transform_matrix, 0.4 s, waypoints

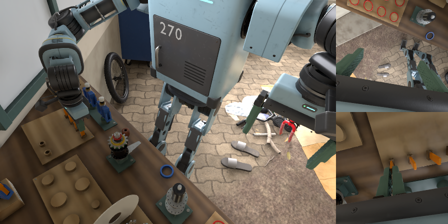R 429 -162 884, 1 0 -100, -14 -99 0, 4. L 307 380 1149, 0 0 -100, 0 -100 0, 110. Base. Camera 626 336 1427, -60 -40 -69, -62 78 8
right matrix: 0.991 -0.136 0.006 0.429 -0.136 -0.991 0.001 -0.162 0.006 -0.002 -1.000 0.884; gripper: 0.004
left matrix: 1.000 0.002 0.001 0.307 0.002 -1.000 0.000 0.380 0.001 0.000 -1.000 1.149; gripper: 0.110
base: 0.000 0.000 0.000

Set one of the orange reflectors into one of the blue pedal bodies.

right matrix: 0.991 -0.136 0.005 0.429 -0.136 -0.991 0.001 -0.162 0.005 -0.002 -1.000 0.890; gripper: 0.000
